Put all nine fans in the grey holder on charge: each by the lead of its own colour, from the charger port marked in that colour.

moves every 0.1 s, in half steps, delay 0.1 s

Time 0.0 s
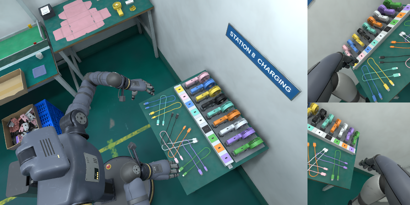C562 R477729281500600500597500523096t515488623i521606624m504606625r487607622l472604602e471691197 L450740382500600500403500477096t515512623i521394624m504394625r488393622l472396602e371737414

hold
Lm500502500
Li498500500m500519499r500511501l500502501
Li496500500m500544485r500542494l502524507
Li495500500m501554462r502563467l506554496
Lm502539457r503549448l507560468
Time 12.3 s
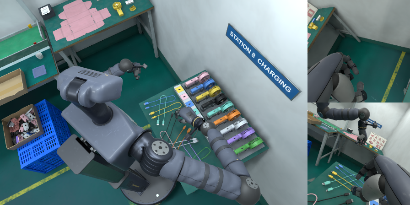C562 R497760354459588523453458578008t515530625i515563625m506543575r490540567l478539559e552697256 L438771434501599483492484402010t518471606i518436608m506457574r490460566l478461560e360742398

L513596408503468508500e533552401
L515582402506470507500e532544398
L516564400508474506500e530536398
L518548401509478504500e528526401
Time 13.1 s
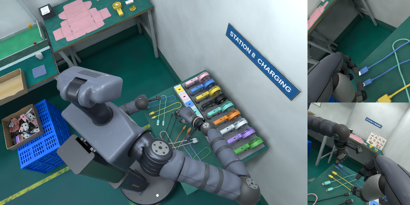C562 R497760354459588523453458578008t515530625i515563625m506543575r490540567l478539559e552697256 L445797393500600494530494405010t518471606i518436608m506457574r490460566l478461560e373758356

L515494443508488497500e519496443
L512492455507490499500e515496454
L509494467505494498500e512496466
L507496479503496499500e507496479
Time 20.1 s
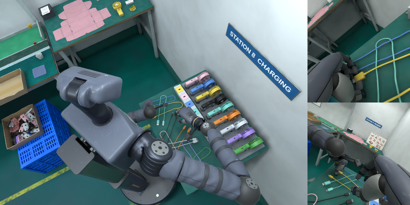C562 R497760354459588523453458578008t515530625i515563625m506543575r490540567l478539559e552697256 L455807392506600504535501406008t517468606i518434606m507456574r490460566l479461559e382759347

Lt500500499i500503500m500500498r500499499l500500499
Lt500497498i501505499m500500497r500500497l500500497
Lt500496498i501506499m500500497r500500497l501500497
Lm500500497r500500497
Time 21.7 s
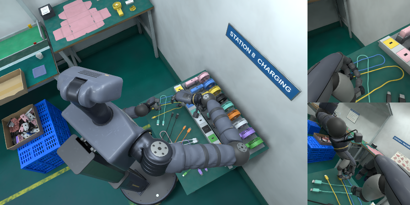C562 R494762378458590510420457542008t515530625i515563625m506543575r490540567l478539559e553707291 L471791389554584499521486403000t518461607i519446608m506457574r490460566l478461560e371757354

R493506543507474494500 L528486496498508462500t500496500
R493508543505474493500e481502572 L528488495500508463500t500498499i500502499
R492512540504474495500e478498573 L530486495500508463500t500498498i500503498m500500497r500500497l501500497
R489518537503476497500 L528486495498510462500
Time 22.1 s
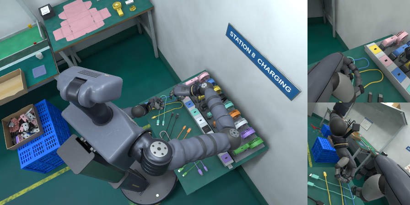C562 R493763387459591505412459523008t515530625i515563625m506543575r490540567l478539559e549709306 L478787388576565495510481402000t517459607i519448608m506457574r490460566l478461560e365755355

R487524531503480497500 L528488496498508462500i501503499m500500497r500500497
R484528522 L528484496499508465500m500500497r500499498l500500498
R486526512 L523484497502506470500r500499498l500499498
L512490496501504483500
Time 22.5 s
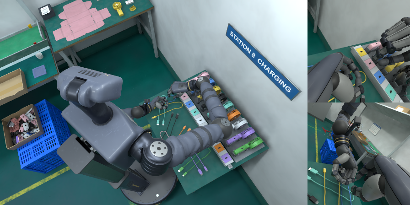C562 R490769393460592502409460512008t515530625i515563625m506543575r490540567l478539559e543711318 L485783387590543489498479402000t517460606i520448608m506456569r490460562l479460556e362755355

hold
hold
hold
hold
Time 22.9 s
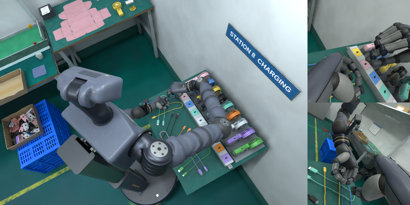C562 R490769393460592503409460512008t515530625i515563625m506543575r490540567l478539559e542712319 L486782386592539488496479402000t517460606i520449608m506456569r490459561l479460555e362755354

L482506501502496512500t500499499e490496513
L466510503501494524500t500500499i500500499e483494521
L461508505500494530500t500505500i499493500m500500503r500500502l500500502
L461506505501494533500t500510500i498488500m500500505r499499503
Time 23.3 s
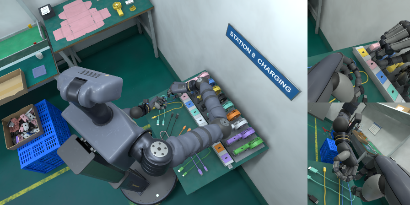C562 R490769393460592503409460512008t515530625i515563625m506543575r490540567l478539559e542712319 L481784387587549491501480402000t517461606i520448608m506456569r490459561l479460555e360754356

L462504503501494535500t500509501i498489500m500500505r499499503
L464504502501494535500m500500502r500500502l500500502
L466504503503494534500t500502500m500500501
L468504504503494534500r500501501
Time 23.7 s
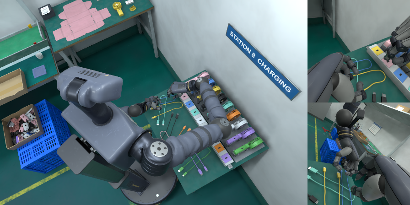C562 R490769393460592503409460512008t515530625i515563625m506543575r490540567l478539559e542712319 L472786388571570495511482402009t517470607i518436608m506457574r490459565l478460558e360754357

L468502504501494535500r500501501l500501501e522508500
L471504503501494535500e525510502
R500502500 L471506503501494535500
L471506503502494536500
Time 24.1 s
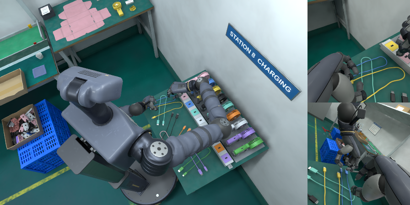C562 R490769393460592503409460512008t515530625i515563625m506543575r490540567l478539559e542712319 L464787389551586499519487403009t517470606i518436608m506457574r490460566l478461559e364755356

L472508504503494534500l501500500
L473512502501494533500
L472514504501494535500
L475520503501494533500
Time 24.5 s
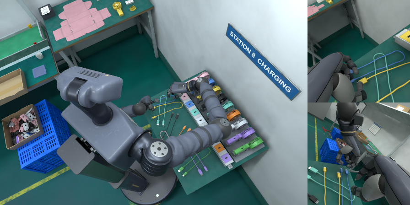C562 R490770393460592503409460512008t515530625i515563625m506543575r490540567l478539559e542712319 L457789390527596502526494404009t517470606i518436608m506457574r490460566l479461559e370757355

L478532502502494527500
L482538501500496520500e509502504
L488526502
L497510501501500503500
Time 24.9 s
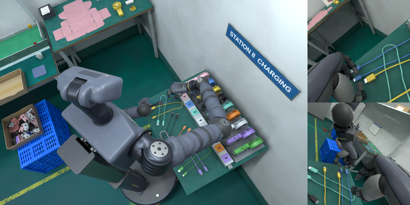C562 R490770393460592503409460512008t515530625i515563625m506543575r490540567l478539559e542712319 L451796390509600503530500405009t517470606i518436608m506457574r490460566l479461559e374758355

hold
hold
L507514505
L515528511500502500500
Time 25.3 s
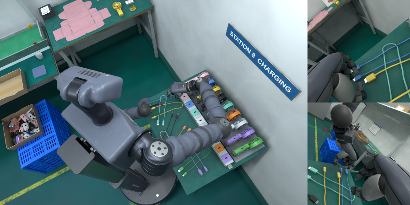C562 R490770393460592503409460512008t515530625i515563625m506543575r490540567l478539559e542712319 L452797390509600504530501405009t517470606i518436608m506457574r490460566l479461559e374758355

L515532511
L512528507
L507522503
L504518500
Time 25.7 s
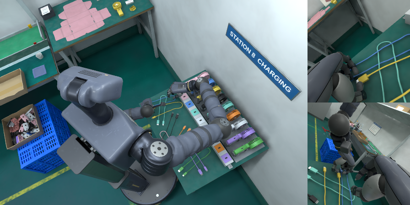C562 R490770393460592503409460512008t515530625i515563625m506543575r490540567l478539559e542712319 L454804393509600504529501404009t517470606i518436608m506457574r490460566l479461559e377759356

L502510496
L503502493
L504500486
L505500483
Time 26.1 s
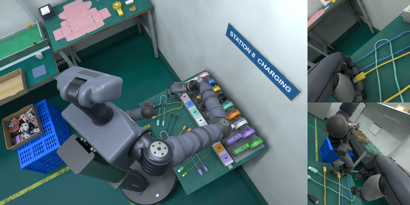C562 R490770393460592503409460512008t515530625i515563625m506543575r490540567l478539559e542712319 L455806391509600504529501404009t517470606i518436608m506457574r490460566l479461559e377759355

L505502483
L504504484
L503506488
L502506490
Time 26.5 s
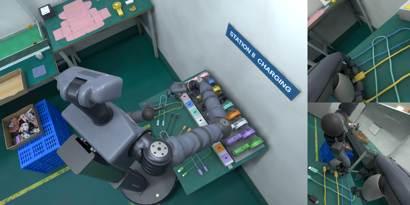C562 R490770393460592503409460512008t515530625i515563625m506543575r490540567l478539559e542712319 L456806388509600504529501404009t517470606i518436608m506457574r490460566l479461559e378759353

hold
hold
hold
hold
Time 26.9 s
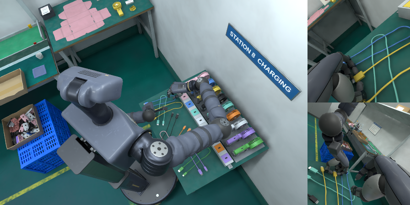C562 R490770393460592503409460512008t515530625i515563625m506543575r490540567l478539559e542712319 L456807387509600504529501404009t517470606i518436608m506457574r490460566l479461559e379759352

L500502500t500495500i500505500
hold
hold
Lt500502500i500501500
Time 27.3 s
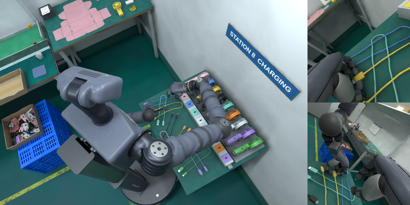C562 R490770393460592503409460512008t515530625i515563625m506543575r490540567l478539559e542712319 L456807387509600504529501404005t517467606i518439608m506457574r490460566l479461559e379759352

Lt501500499i501503499m500500499r500500499l500500499
Lt501497498i501505498m500500497r500500497l500500497
L500502500t501495498i501505498m500500497
L500502500t501494498i501506498m500500497r500500497l501500497
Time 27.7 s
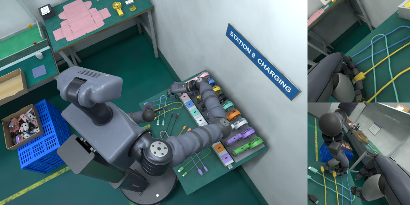C562 R490770393460592503409460512008t515530625i515563625m506543575r490540567l478539559e542712319 L456807387509600504529501404004t518468606i518440607m506457572r490460564l479461557e379759352

Lm500500497r500500497
Lt500494498m500500497l501499498
Lm500500497r500500497l500500498
Lm500500497l500500498
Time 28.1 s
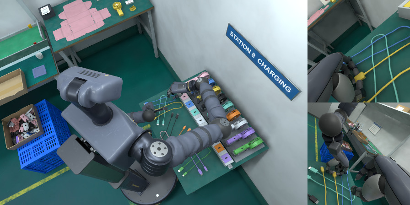C562 R490770393460592503409460512008t515530625i515563625m506543575r490540567l478539559e542712319 L456807387509600504529501404004t518467606i519440607m506457568r490460561l479460555e379759352

Lm500500497r500499497l500500498
hold
Lm500499498l500499499
Lm500499498r500499499l500499499
hold
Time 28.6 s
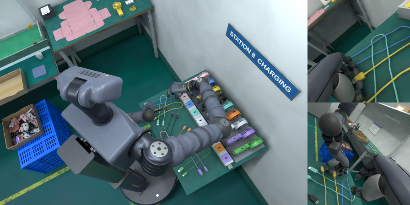C562 R490770393460592503409460512008t515530625i515563625m506543575r490540567l478539559e542712319 L456807387509600504529501404004t518467606i519440608m506456564r490459557l478459552e379759352

hold
R504488500 L504484500t501490495i501510495r499499500e503500508
R509476499 L509466499499502497500t502485493i503514492
R512474498 L517456501499504487500r499499499l500499500
R505482498 L522456498497504475500i503515491r500499499
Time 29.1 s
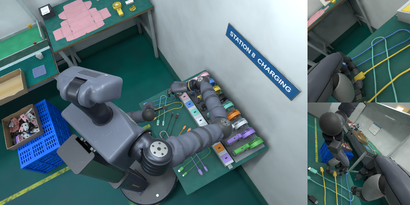C562 R491767393460592503409460512008t515530625i515563625m506543575r490540567l478539559e543711319 L457803387510599503529500404003t518466605i518440608m506456563r490458557l478459551e379759354

R498500499 L526460500497506466500
R491516501 L528468501498506462500e469496522
R491520501 L528476501498506462500e469494528
R493518501 L530480502498506464500
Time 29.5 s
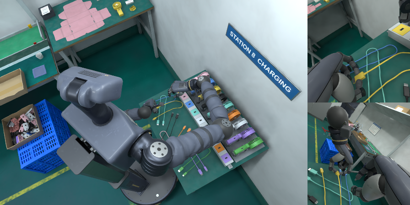C562 R491767393460592503409460512008t515530625i515563625m506543575r490540567l478539559e543711318 L464795387533595501524493403002t518465605i520440608m506456563r490457556l478458551e374758355

R496510500 L529480499498506464500
L529482499498506462500
L529484499498508462500
L529486499498508464500
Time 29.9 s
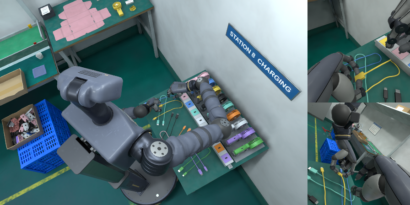C562 R490769393460592503409460512008t515530625i515563625m506543575r490540567l478539559e543712319 L471790387557582498516486402002t518465605i521440608m506456563r490457556l478458551e368757358

L528486501498506464500e478492512
L528486501498506464500e480492511
L527486498498506462500e482494506
L527486498498506462500
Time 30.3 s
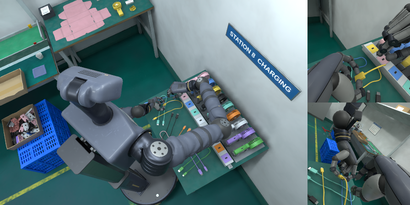C562 R490769393460592503409460512008t515530625i515563625m506543575r490540567l478539559e543712319 L479786386577564493507481402002t518465605i521440608m506456563r490457556l478458551e363755360

L526486500499506467500
L523484501499506471500
L513490499499504482500
L504496500
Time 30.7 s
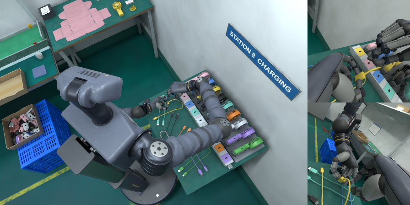C562 R490769393460592503409460512008t515530625i515563625m506543575r490540567l478539559e543712319 L485782386590542488497479402002t518465605i521440608m506456563r490457556l478458551e361754359

L500498500501500498500
hold
hold
hold
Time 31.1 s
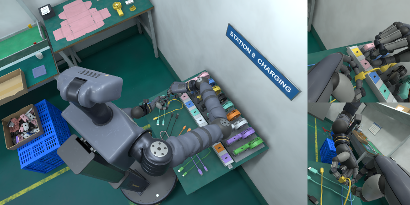C562 R490769393460592503409460512008t515530625i515563625m506543575r490540567l478539559e543712319 L485781386591539488496479402002t518465605i521440608m506456563r490457556l478458551e361754359

Lt503487494i501516490m500499499l500500499
hold
hold
hold
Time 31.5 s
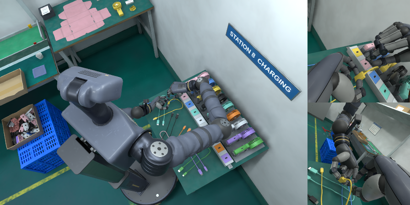C562 R490769393460592503409460512008t515530625i515563625m506543575r490540567l478539559e543712319 L485781386591540488496479402003t519465605i518440608m506455562r490457556l478458551e361754359

hold
hold
hold
hold
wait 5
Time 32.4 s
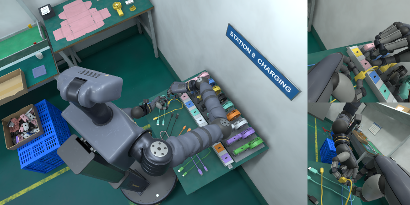C562 R490769393460592503409460512008t515530625i515563625m506543575r490540567l478539559e543712319 L485781386591540488496479402003t519465605i518441608m506455562r490457556l478458550e361754359

hold
R495506487493508497500
R487512475487516495500e516492476
R485520474489514495500e511496479
R484526480493510497500e504506486
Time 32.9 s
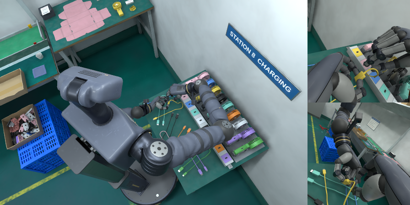C562 R488771390462593500409463521008t515530625i515563625m506543575r490540567l478539559e544712316 L485781386591540488496479402003t519465605i518441608m506455562r490457556l478458550e361754359

R486526488e499510493
R490522494
R494510498 Lt500487495
hold
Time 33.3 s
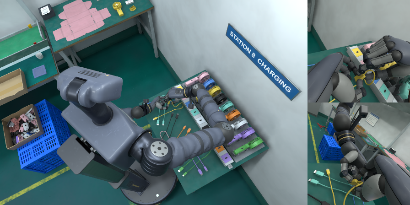C562 R485776387463593499410465525008t515530625i515563625m506543575r490540567l478539559e544713314 L485781386591540488496479402003t519465605i518441608m506455562r490457556l478458550e361754359

hold
R500500500
Rt500506500i500495500
hold
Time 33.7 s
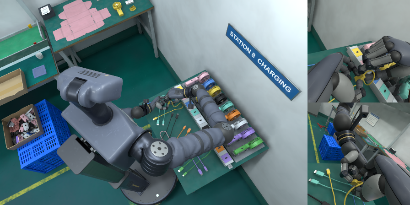C562 R485776387463593499410465525007t515531625i515562625m506543575r490540567l478539559e544713314 L485781386591540488496480402003t518466606i518441608m506455562r490457556l478458550e361754359

Rt500506500i500495500
Rt500506500i500495500
Rt500506500i500497500
Rt500503499i500496499
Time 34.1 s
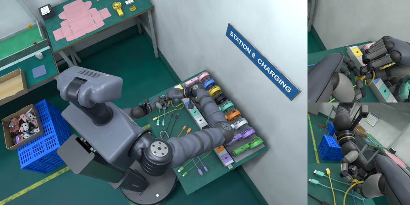C562 R485776387463593499410465525000t515537625i516557626m506543575r490540567l478539559e544713314 L485781386591540488496479402003t518466606i518441608m506455562r490457556l478458550e361754359

Rt501510497i502489497m500500498r500500498l501500499
Rt502515495i503484495m500500497r500500497l501500497
Rt502517494i503483494m500500497r500500497
Rm500500497r500500497l501500497
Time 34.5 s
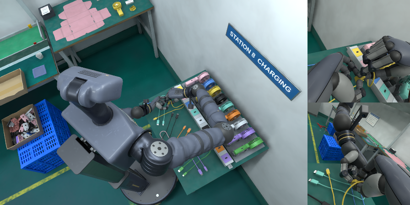C562 R485776387463593499410465525000t515538625i517556626m506543572r490540564l479539557e544713314 L485781386591540488496479402003t518466606i518441608m506455562r490457556l478458550e361754359

Rm500500497r500500497
Rm500500497r500500497l500500498
hold
Rm500500497r500500497l500500498
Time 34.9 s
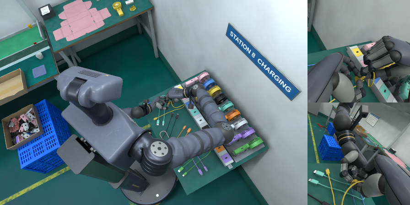C562 R485776387463593499410465525000t515539625i516556626m506544569r490540561l479539555e544713314 L485781386591540488496479402003t518466606i518441608m506455562r490457556l478458550e361754359

hold
Rm500500497r500501498l500501498
Lt501489495i503513491
Rm500501497r499501498l500501499 Lt500496498i501505497
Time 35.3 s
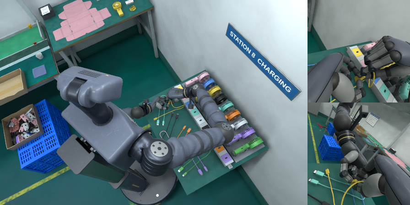C562 R485776387463593499410465525000t515539625i516556626m506544565r491540558l479540552e544713314 L485781386591540488496479402003t518466606i518441608m506455562r490457556l478458550e361754359

Lt500501500i500499500
Lt500502500i499498500
Rr500502499l500501499 Lt500503500i499497500
Lt500505502i499497500
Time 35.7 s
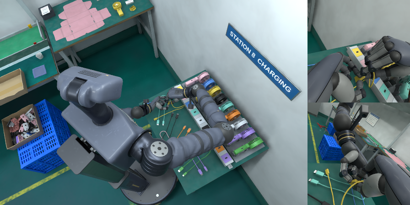C562 R485776387463593499410465525000t515539625i516556626m506545563r490541557l478541552e544713314 L485781386591540488496479402006t518468606i518438608m506455562r490457556l478458550e361754359

Lt500507501i500494499m500501505r500502503l500501501
Lt500504500m500502507r500502506l501502505
Li500497500m500502507r500500505l501501504
Lm500500506r500500503l501501505
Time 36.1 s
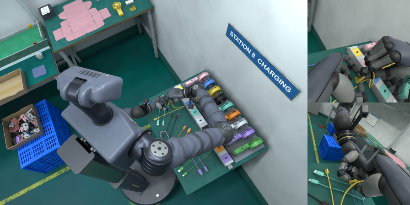C562 R485776387463593499410465525000t515539625i516556626m506545563r490542556l478542551e544713314 L485781386591540488496479402015t518474607i518432608m506456568r490459560l478460554e361754359

Lm500500505r500500502l500501504
L489504500r500500502l500501504
L475506503r500500502l500500502
L462504503r500500502l501500501
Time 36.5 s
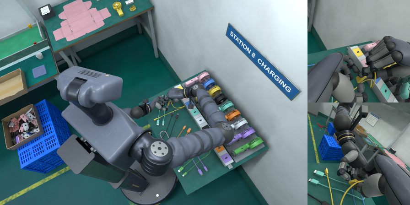C562 R485776387463593499410465525000t515539625i516556626m506545563r490543556l478542551e544713314 L484782386591540488496479402015t518474607i517432608m506457574r490459563l478461559e361754358

R500498500 L453500504e456480501
R506488507499504497500 L444492505r500501501e448472504
R511476515500508496500 L439482505r500501501e444466505
R515476526499518491500 L443478507e445464503
